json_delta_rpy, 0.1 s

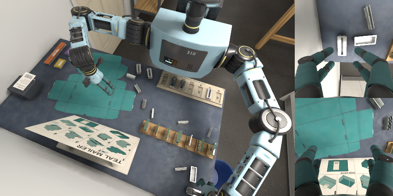R 333 -340 201, 0 0 -100, 0 100 0, 112, tips 19 -66 131, 19 66 131, -19 66 131, -19 -66 131. L 610 273 94, 0 -1 -100, -100 -2 0, 44, tips 19 30 131, 19 -30 131, -19 -30 131, -19 30 131. Base. Camera 594 5 830, -41 -14 -90, -35 94 2

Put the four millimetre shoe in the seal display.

{"left": {"position": {"x": 1.6, "y": 0.6, "z": -7.2}}}
